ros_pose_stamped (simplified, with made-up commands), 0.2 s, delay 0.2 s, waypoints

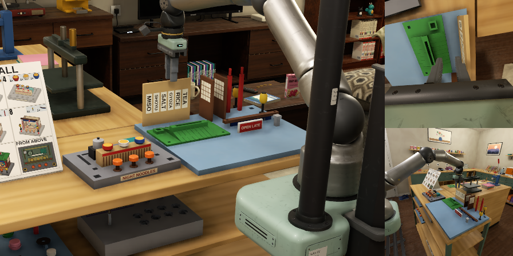R 696 50 181, -1 0 -100, 100 -9 -1, 24. Base. Camera -898 950 701, 80 -49 -35, -51 -86 4
pose: {position: {x: 0.6962, y: 0.0501, z: 0.1807}, orientation: {x: -0.738, y: -0.675, z: 0.002, w: 0.004}}
gripper: {position: 0.0243}
base: {forward: 0.0000, left: 0.0000, turn_left: 0.000}

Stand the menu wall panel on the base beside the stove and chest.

pose: {position: {x: 0.7376, y: 0.0163, z: 0.1729}, orientation: {x: -0.709, y: -0.705, z: 0.002, w: 0.000}}
base: {forward: 0.0000, left: -0.0003, turn_left: 0.000}
